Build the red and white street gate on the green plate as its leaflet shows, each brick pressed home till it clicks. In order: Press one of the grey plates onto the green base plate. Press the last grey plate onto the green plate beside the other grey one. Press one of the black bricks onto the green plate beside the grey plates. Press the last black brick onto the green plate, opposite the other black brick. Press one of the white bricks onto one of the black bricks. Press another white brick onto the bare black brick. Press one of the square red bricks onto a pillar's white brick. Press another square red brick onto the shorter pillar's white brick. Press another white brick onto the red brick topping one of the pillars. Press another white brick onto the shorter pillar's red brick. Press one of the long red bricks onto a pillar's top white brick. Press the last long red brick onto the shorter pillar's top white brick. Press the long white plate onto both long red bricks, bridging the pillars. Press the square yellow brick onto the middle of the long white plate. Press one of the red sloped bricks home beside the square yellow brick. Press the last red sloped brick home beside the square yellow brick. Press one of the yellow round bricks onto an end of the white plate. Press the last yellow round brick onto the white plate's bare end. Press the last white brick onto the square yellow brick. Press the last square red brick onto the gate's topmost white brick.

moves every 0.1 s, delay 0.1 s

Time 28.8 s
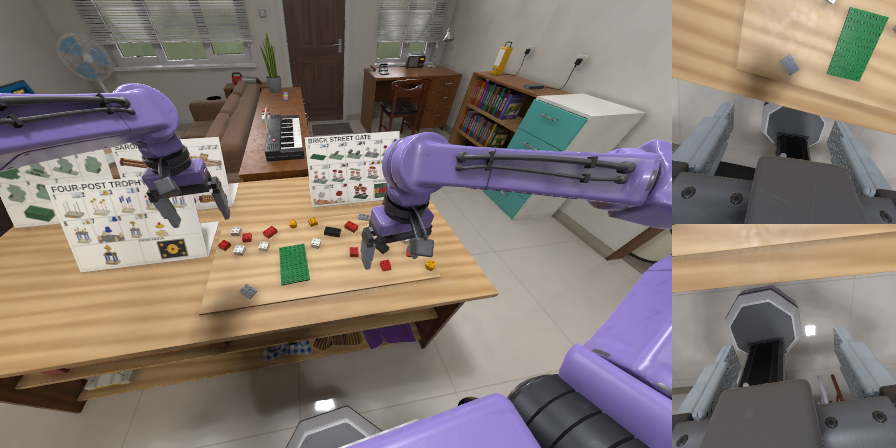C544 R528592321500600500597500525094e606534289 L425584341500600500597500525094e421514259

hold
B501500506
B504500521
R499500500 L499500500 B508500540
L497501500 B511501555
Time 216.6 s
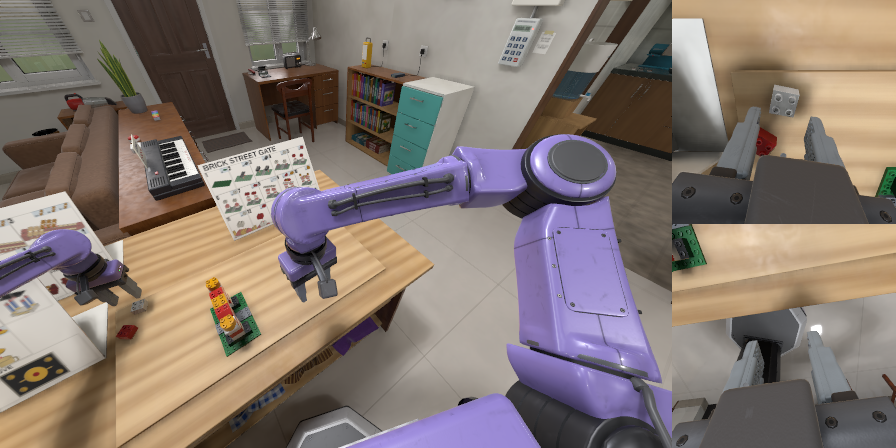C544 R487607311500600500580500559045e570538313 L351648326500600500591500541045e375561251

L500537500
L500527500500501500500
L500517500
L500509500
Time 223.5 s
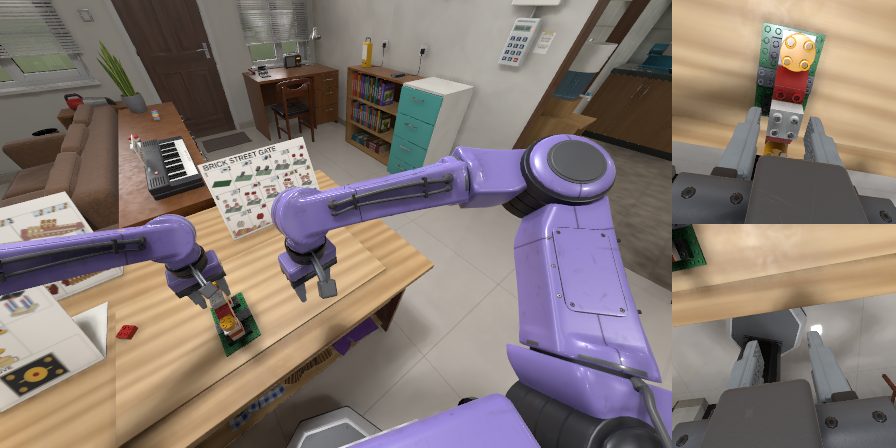C544 R487607311500600500580500559045e570538313 L426626316500600499581500559044e387533251

L434474492500475500500e481502461
L422496491499472500500e479511465
L417517490499470500500e478519471
L417531490499470500500e479523478
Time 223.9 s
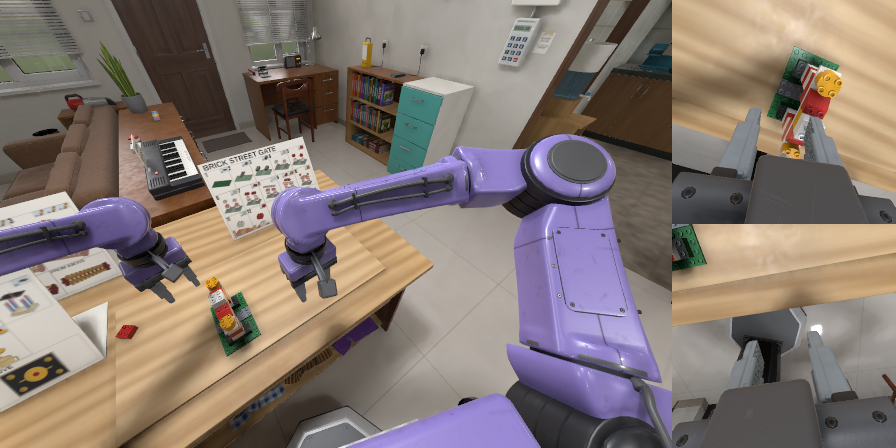C544 R487607311500600500580500559045e570538313 L409615314500600500565499576044e382533239

L419540490499470501500e481525484
L421545490500470501500e484526490
L423549490500470501500e486526495
L425551490500470501500e489526500
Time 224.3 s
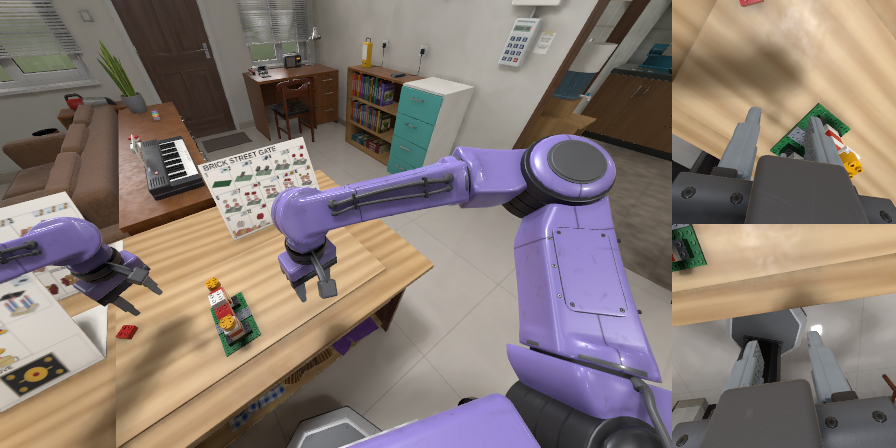C544 R487607311500600500580500559045e570538313 L384625312501600500538500592044e376540233

L432548491500473501500e491524504
L441543492500477501500e493522507
L455534494500484501500e495518507
L467525496500490501500
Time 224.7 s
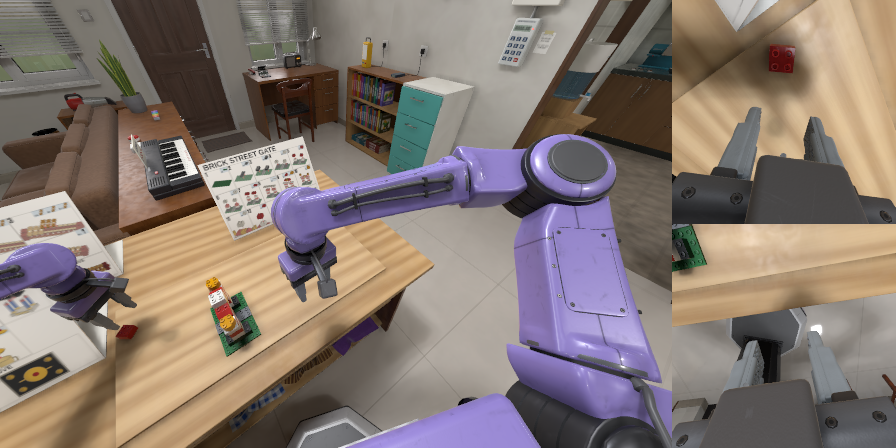C544 R487607311500600500580500559045e570538313 L363639309501600500510500600044e373548234

L480516497
hold
L496503499500499501500
L498501500
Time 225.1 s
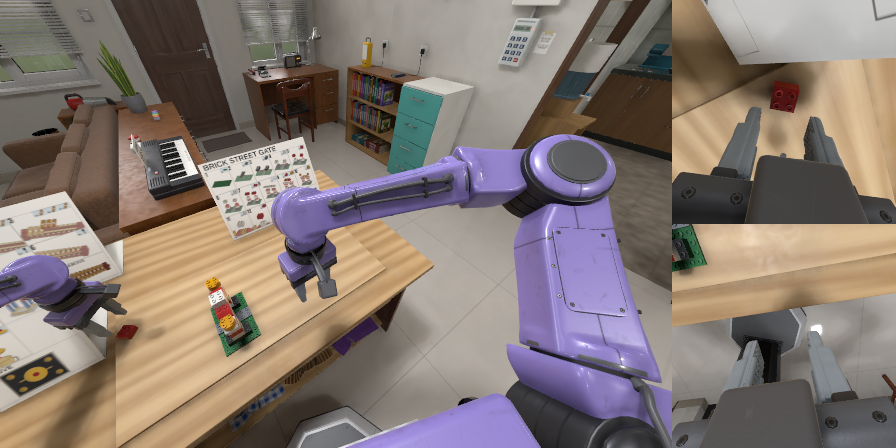C544 R487607311500600500580500559045e570538313 L355646308501600500501500600044e372552236

hold
hold
L500517500500501500500
L500533499500502500500
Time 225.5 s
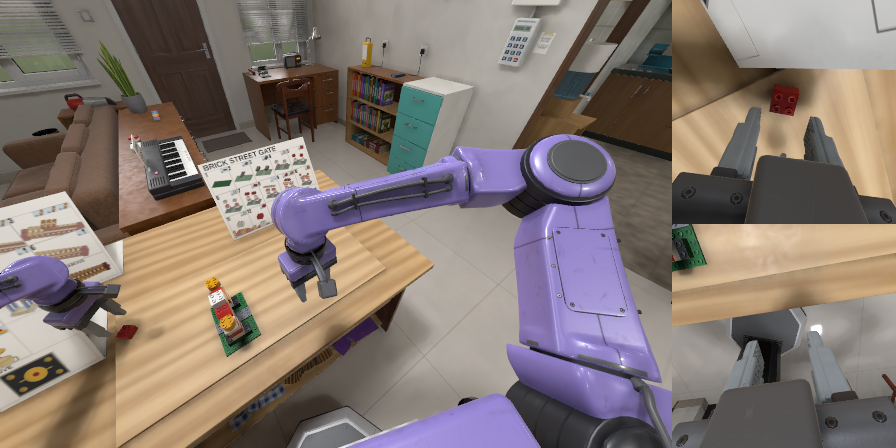C544 R487607311500600500580500559045e570538313 L354646308500600500501500600044e372552236

L500541499500503500500
L500537500
L500526500
L500517500
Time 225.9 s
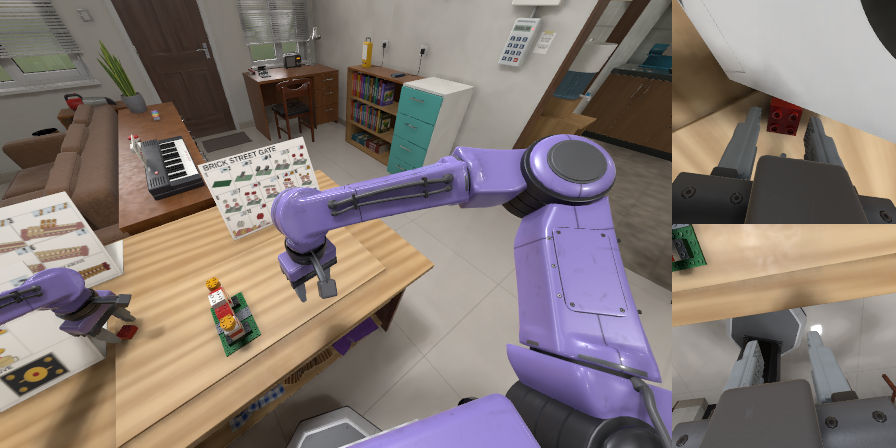C544 R487607311500600500580500559045e570538313 L354657308500600499503501600044e372555240

hold
L500504500
hold
hold
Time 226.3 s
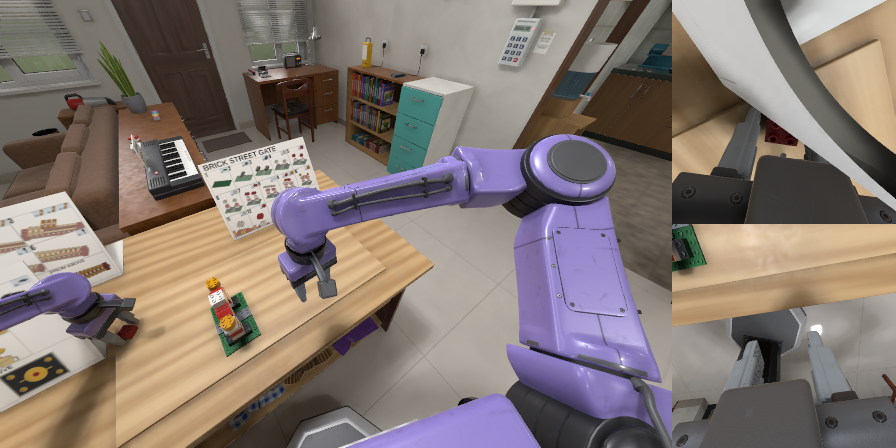C544 R487607311500600500580500559045e570538313 L354661308500600500503500600044e372557242

hold
L500500500500500500460
L500500500500500500460e498504496
L500500500500500500470e498504496
Le499502497
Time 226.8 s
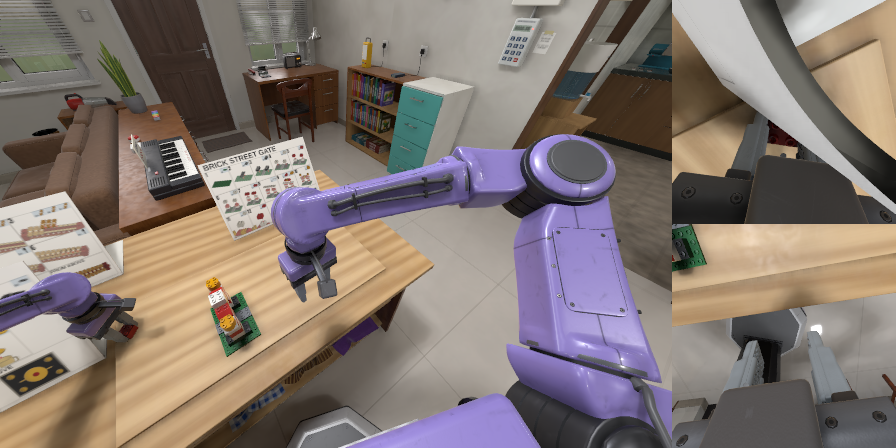C544 R487607311500600500580500559045e570538313 L354661308500600500503500600030e372557242

hold
hold
hold
L508487501500501500500
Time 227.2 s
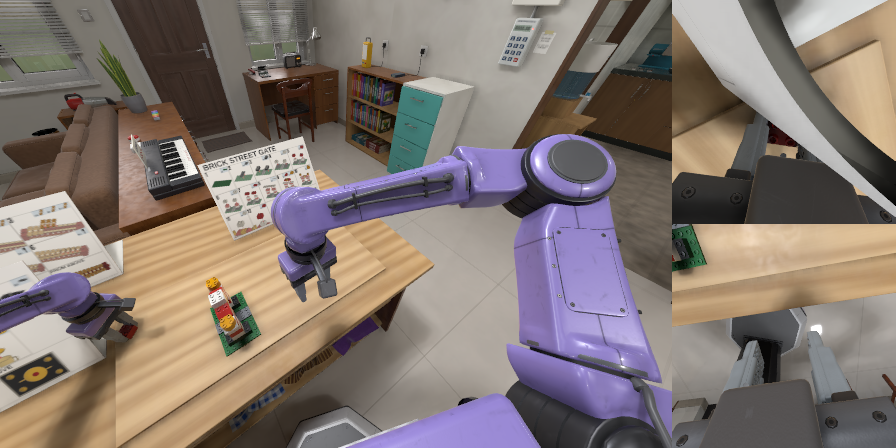C544 R487607311500600500580500559045e570538313 L354661308500600500503500600030e372557241

L518473502500503500500
L535459504500511500500
L550451505500518500500e503474485
L561448507500525500500e505474488
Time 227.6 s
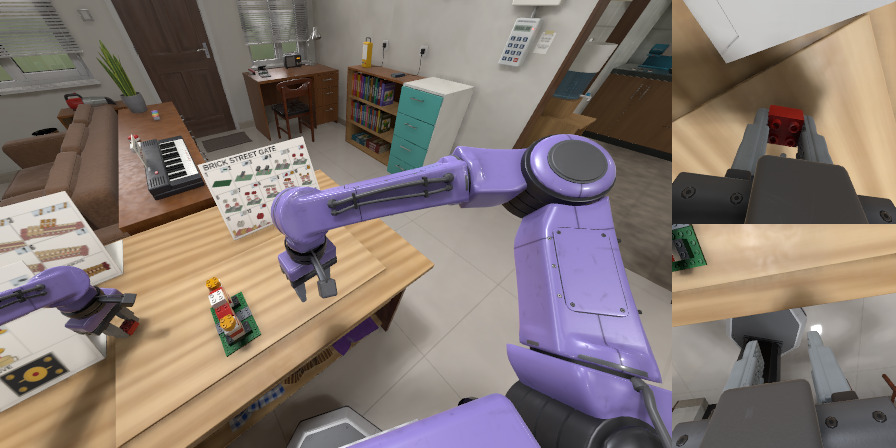C544 R487607311500600500580500559045e570538313 L360653308500600500509500600030e372554239

L567449507500527500500e507474492
L570452508499529500500e510474499
L573454508499529500500e513474505
L575456508499529500500e515475510
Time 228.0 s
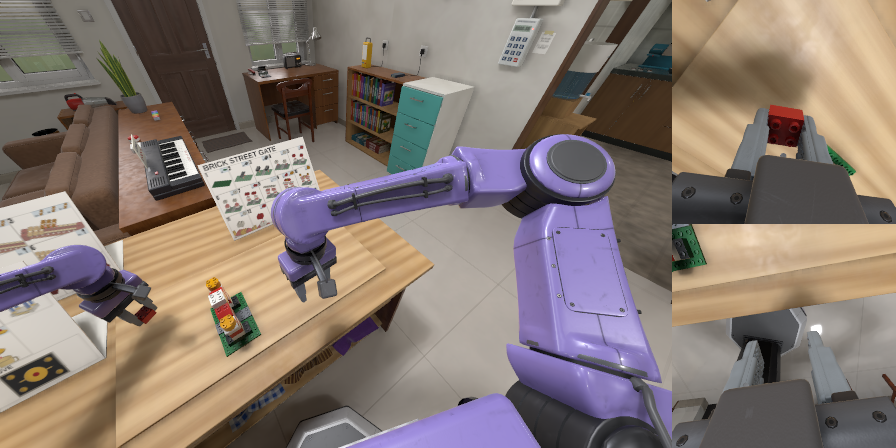C544 R487607311500600500580500559045e570538313 L380637311500600501536499593030e374546236

L576457508499529500500e517475513
L577460508499529500500e520476518
L577462508500529499500e522476521
L572469507500526499500e522480522
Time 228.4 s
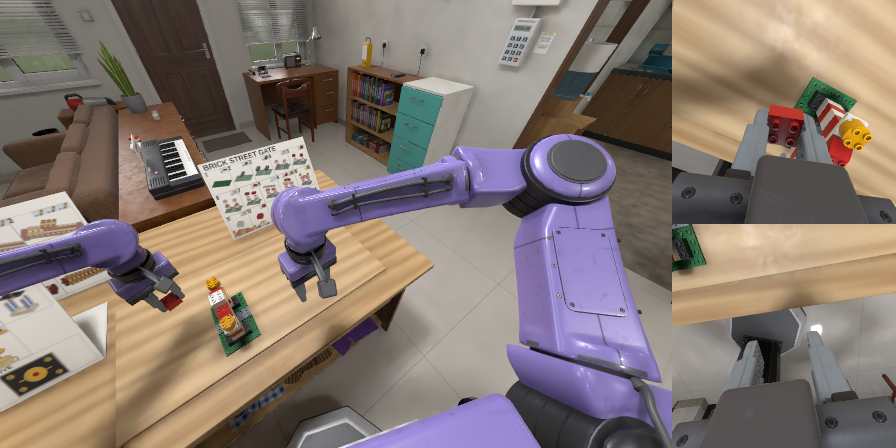C544 R487607311500600500580500559045e570538313 L403624314499600500563501578030e379538239

L563476506500522499500e521484521
L550486505500516499500e517489519
L536495504500510499500e513494516
L522499503
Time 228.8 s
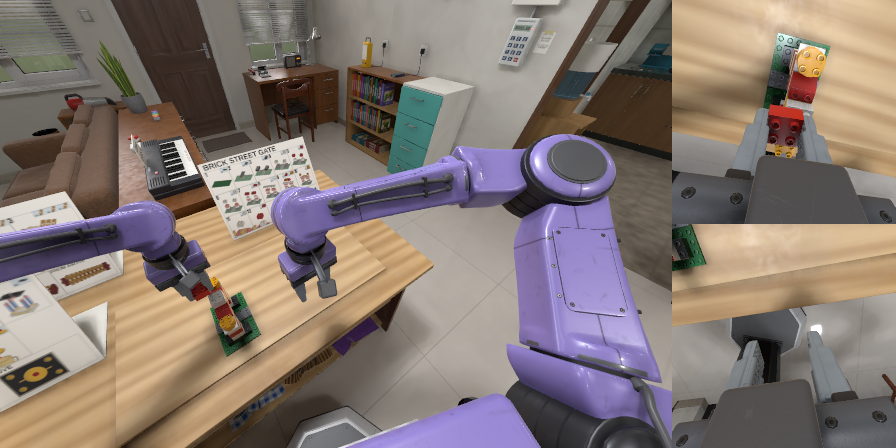C544 R487607311500600500580500559045e570538313 L422617316499600500579500562030e385532246

hold
hold
hold
hold
L500506500499501500500
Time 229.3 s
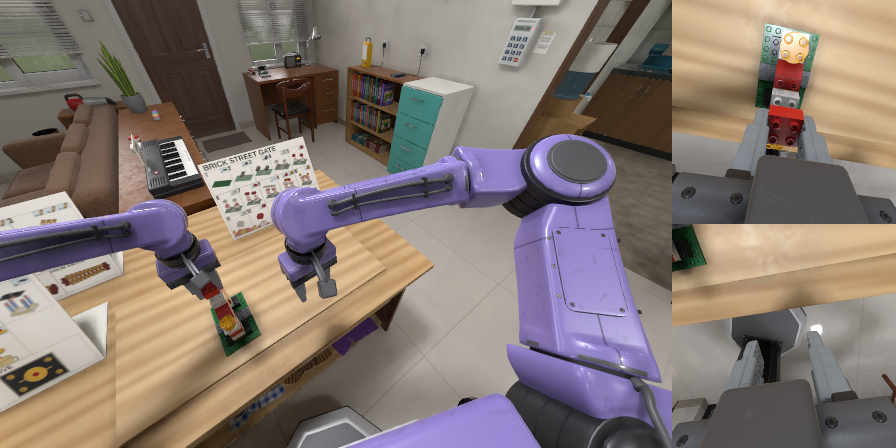C544 R487607311500600500580500559045e570538313 L426617316500600500580500560030e387531248

L500512500
L500516499
L500516500
L500513499
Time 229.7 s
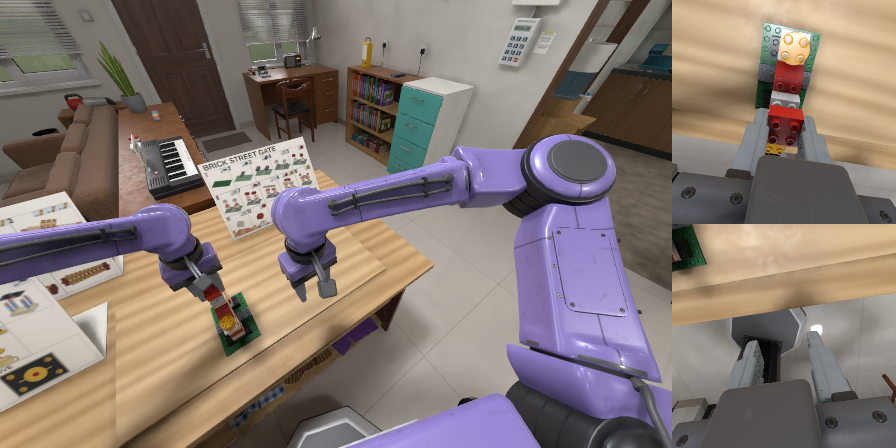C544 R487607311500600500580500559045e570538313 L426620316500600499581500559030e388532250

L500510500
hold
hold
hold
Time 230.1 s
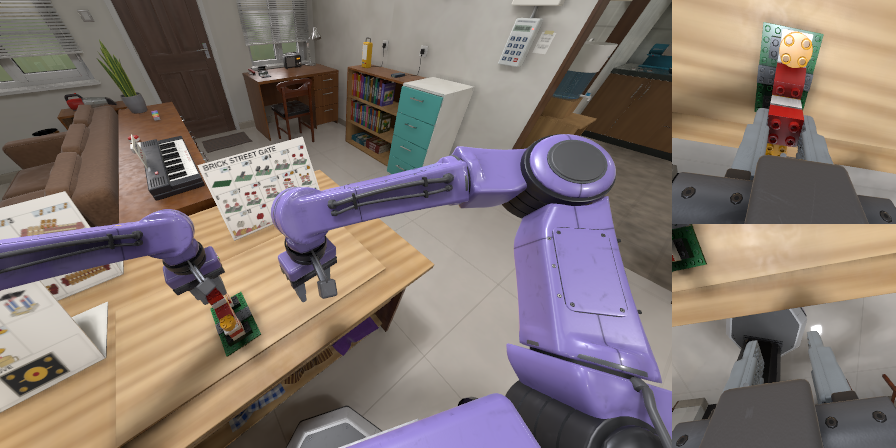C544 R487607311500600500580500559045e570538313 L426623316500600499581500559030e388533251

hold
L500506500
L500509500
L500512500
L500513500
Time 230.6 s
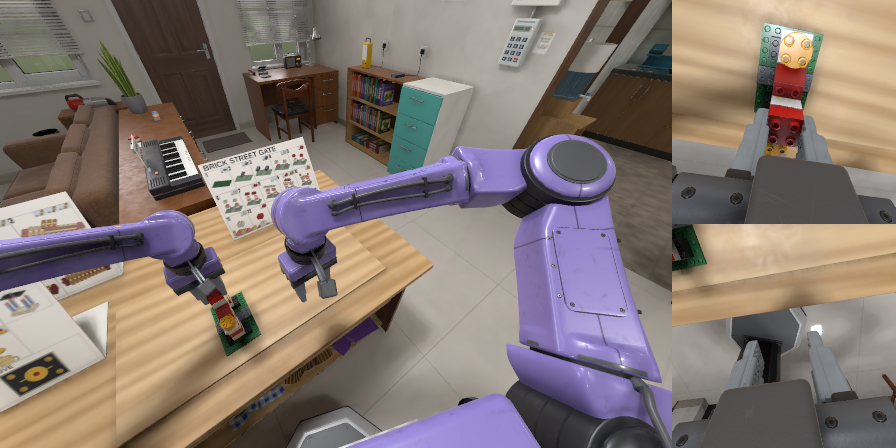C544 R487607311500600500580500559045e570538313 L426624317500600500581500559030e387533251

hold
L500511500
L500506500e497505501
L500502500
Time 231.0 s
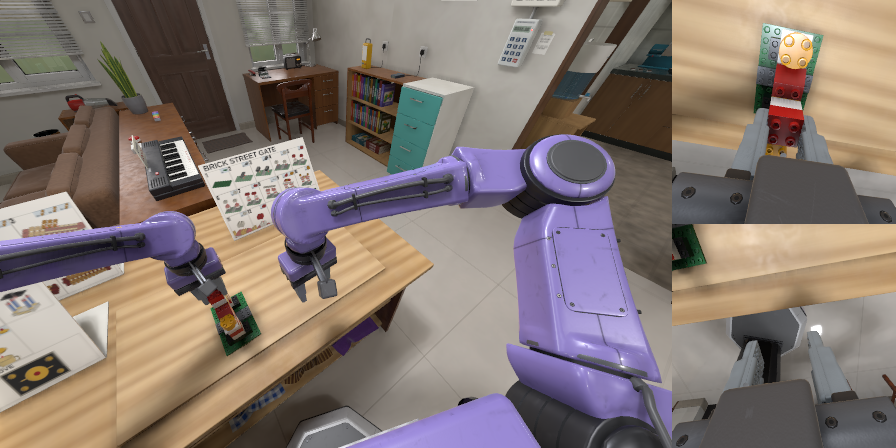C544 R487607312500600500580500559045e569539314 L426624317500600500581500559030e387533252

L500501500
hold
L500501500500501500500
hold
hold
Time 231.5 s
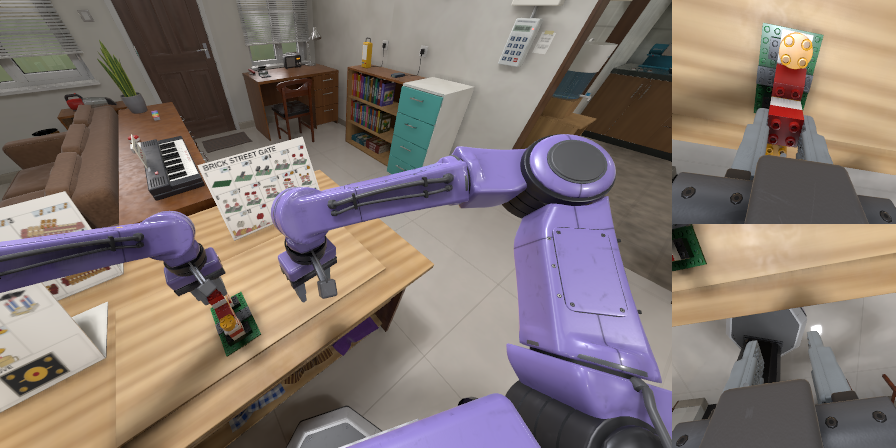C544 R487607311500600500580500559045e570538313 L426624316500600500581500559030e387533251

hold
L500501500500500500514
hold
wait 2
L500497499
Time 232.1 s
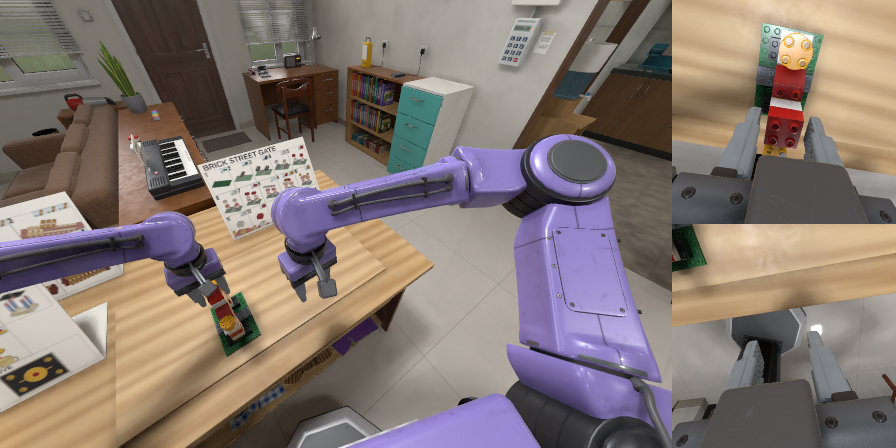C544 R487607311500600500580500559045e570538313 L426624316500600500581500559044e387533251

L501486497
L501473494
L503458484e497486474
L504449471e495484463
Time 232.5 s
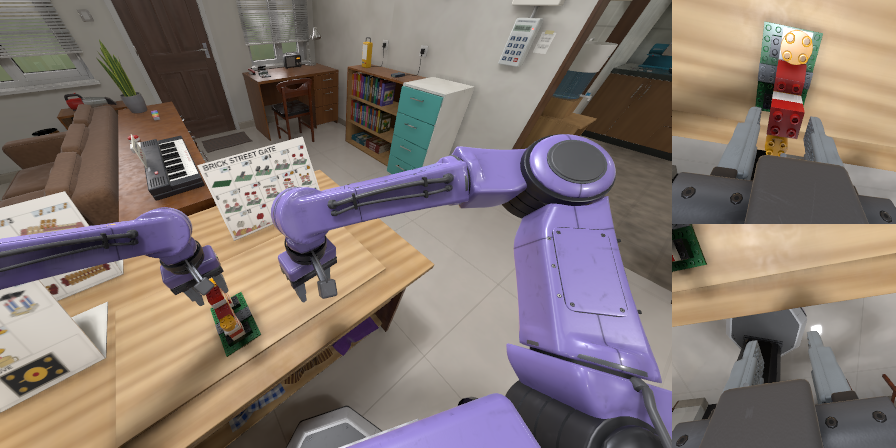C544 R487607311500600500580500559045e570538313 L426620315500600500581500559044e387532249

L506448458e492485453
L507453448e490490448
L507463446e484502451
L507473450e480514459
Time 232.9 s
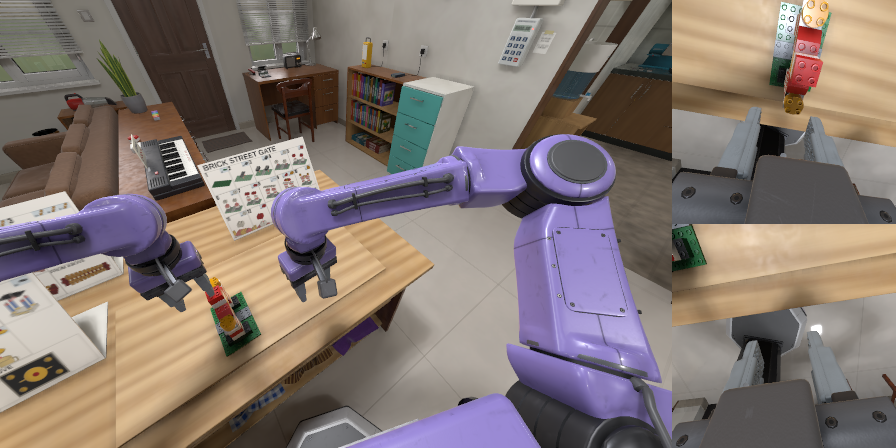C544 R487607311500600500580500559045e570538313 L428604303500600501581500559044e385527237

L505482459e480521471
L503489469e483521481
L502494481e489515489
hold
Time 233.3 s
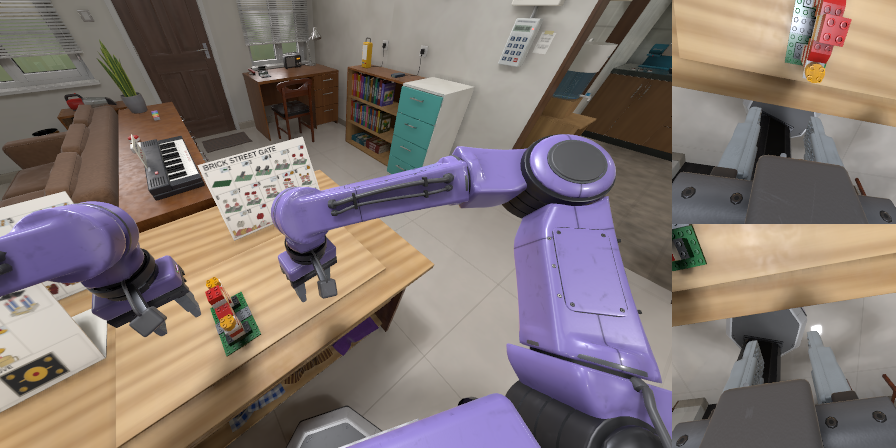C544 R487607311500600500580500559045e570538313 L430598291500600501581500559044e379532225

hold
hold
hold
hold
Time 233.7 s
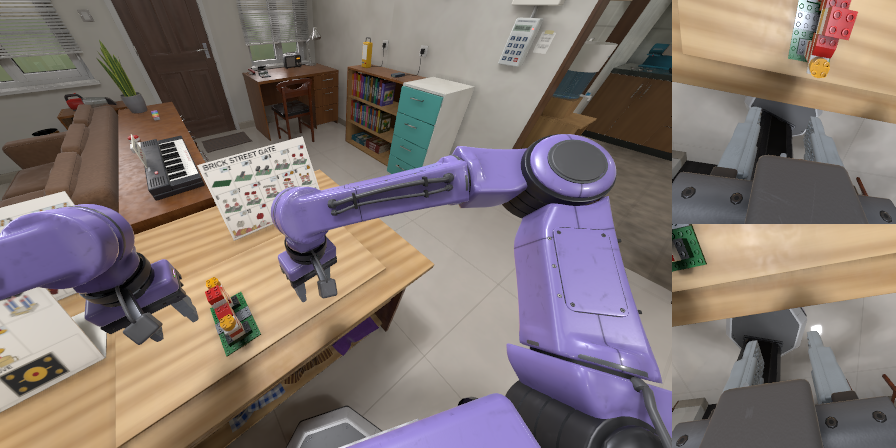C544 R487607311500600500580500559045e570538313 L430598289500600500581500559044e377534224

hold
hold
hold
hold
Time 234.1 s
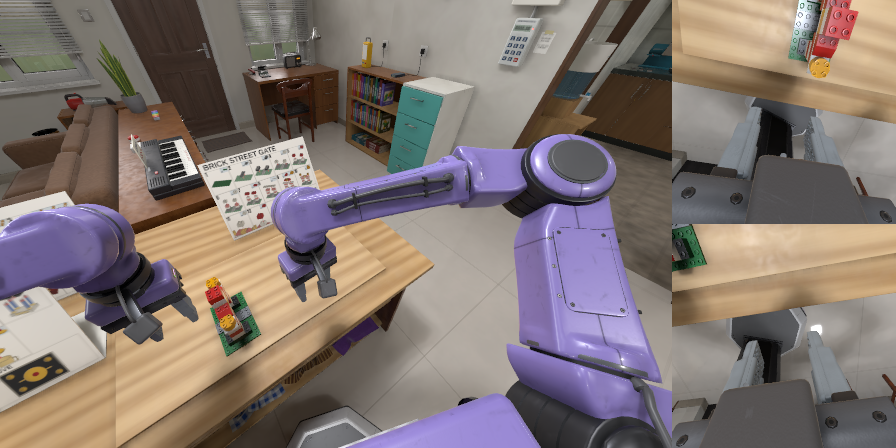C544 R487607311500600500580500559045e570538313 L430598289500600500581500559044e378534224

hold
hold
hold
hold
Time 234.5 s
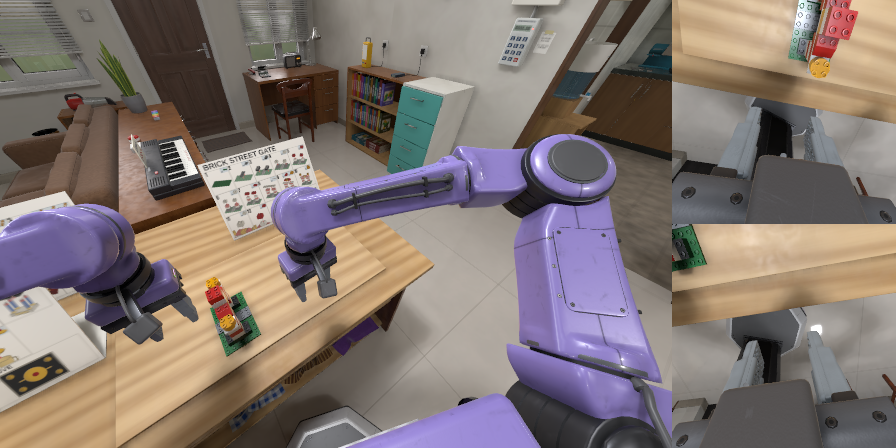C544 R487607311500600500580500559045e570538313 L430598289500600500581500559044e378534224

done
